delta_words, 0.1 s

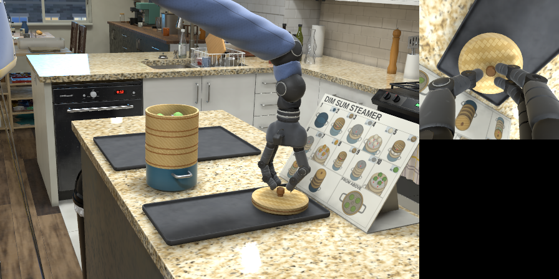R 215 510 1290, -1 100 0, -86 0 51, 21, tips 0 -23 176, 15 21 178, -15 21 178. Base. Camera 583, 1 29 96, 100 -3 0

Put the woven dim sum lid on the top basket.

R down 13 tipaway 0 close 9t500504499i500497499m500496499 B500500500
